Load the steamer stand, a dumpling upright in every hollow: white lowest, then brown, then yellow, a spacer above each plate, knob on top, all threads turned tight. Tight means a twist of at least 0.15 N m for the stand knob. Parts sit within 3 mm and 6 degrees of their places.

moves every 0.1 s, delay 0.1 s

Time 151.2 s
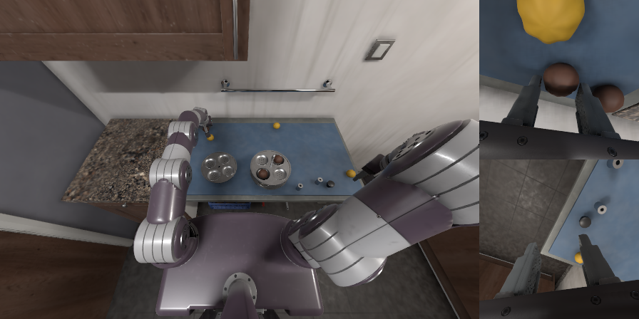C558 R609635309507600505442500581050e557540272 L443689433490587549402500481045e451606343 E500557

hold
hold
L500499499500500500497
L500499499500500500496
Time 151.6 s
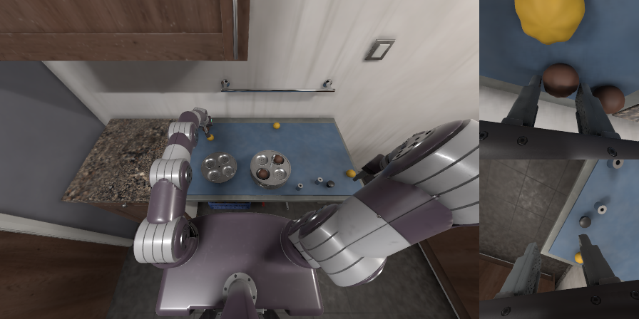C558 R609635310507600505442500581050e557540272 L443689433490587549402499481042e451607343 E500557

hold
L500498499500500500497
hold
hold
hold
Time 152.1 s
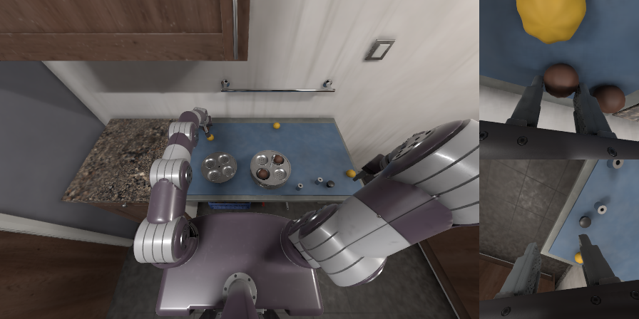C558 R609635310507600505442500581050e557540272 L443689433490587549402499481039e451607343 E500557

hold
L499499499500500500497
L499499499500500500496
L499499498500500500509
L500499498500500500497
L500499499500500500496
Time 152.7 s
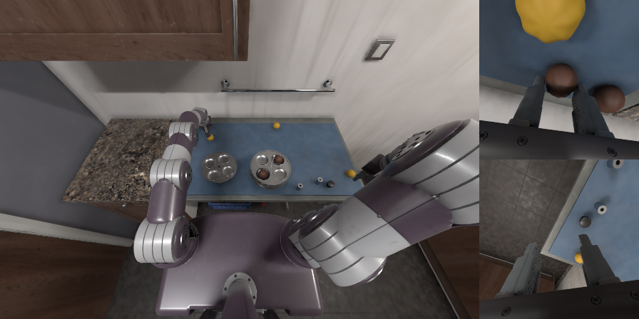C558 R609635310507600505442500581050e557540272 L443689433490587549402499481037e451607343 E500557

L500499499501500500509
L500499499501500500497
L500499499500500500509
hold
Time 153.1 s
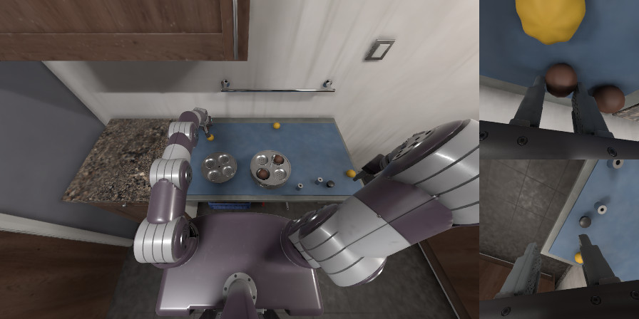C558 R609635310507600505442500581050e557540272 L443689433490586549402499481035e451607343 E500557

hold
L499499499
L499498499
L499489499
L500477498
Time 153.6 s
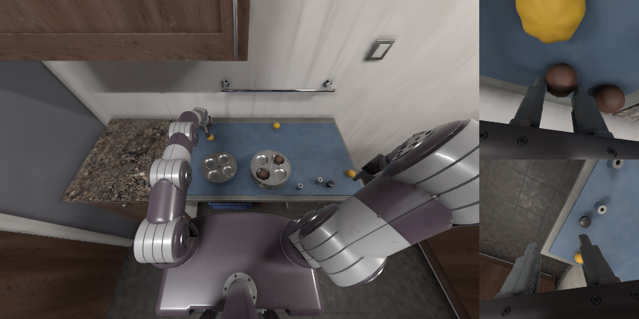C558 R609635309507600505442500581050e557540272 L443687433490586549402499481036e451605343 E500557

L503464496500500499500
L508456493
L522455490499500498500
L537458488498502497500
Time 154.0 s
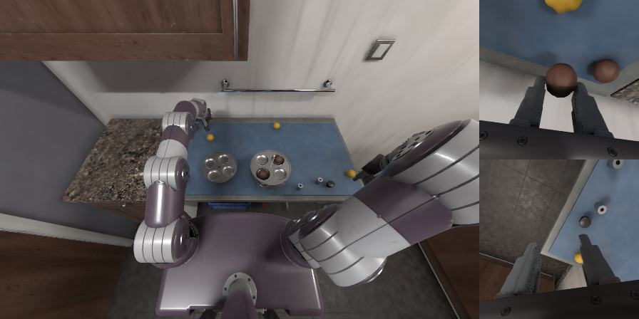C558 R609635309507600505442500581050e557540272 L448670431491586549402501481036e453590340 E500557

L547465487498504497500
L552470487498505497500
L554473486499505496500
L555475484499505496500
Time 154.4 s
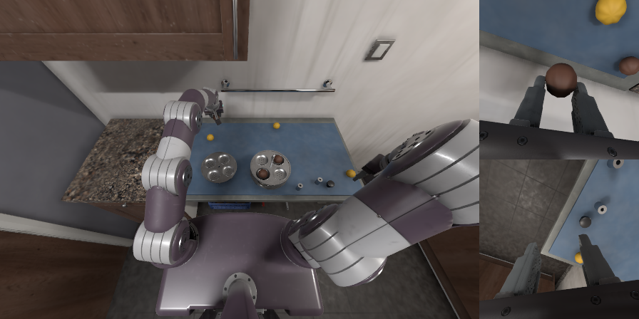C558 R609635310507600505442500581050e557540272 L470656426498588548401505487036e462578335 E500557

L555476482499505496500
L555477480499505496500
L554479477498505497500
L553479475498505497500
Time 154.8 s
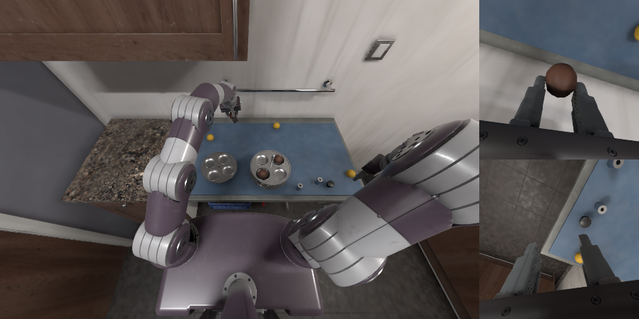C558 R609635310507600505442500581050e557540272 L497645417506588546401510495036e472571329 E500557

L553480473498504496500
L552482470498504496500
L551483467498504496500
L549485464497504496500
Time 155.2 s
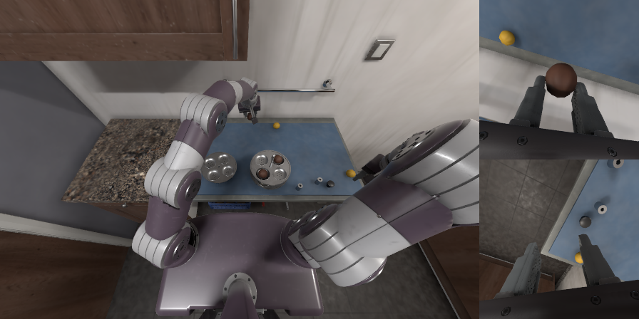C558 R609635310507600505442500581050e557540272 L517639406513589544401514500036e480565321 E500557

L547488461496503496500
L545490458496502497500
L541493454496502498500
L537496451496501500500
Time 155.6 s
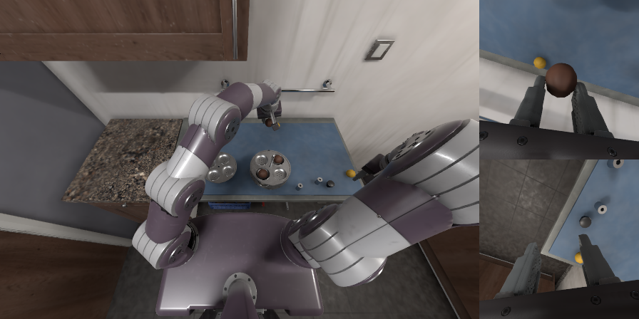C558 R609635310507600505442500581050e557540272 L537635388518590539402518502036e487561312 E500557

L532500448495500502500
L528504445495500504500
L523507443497499505500
L519511442499498506500
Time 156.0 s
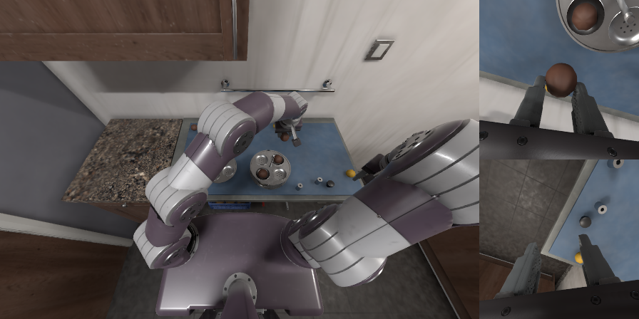C558 R608635310507600505442500581050e557540272 L549636365512593535401513501036e494558302 E500557

L514514443501498506500
L508518444503497506500
L495524457506493506500
L481528474509489507500
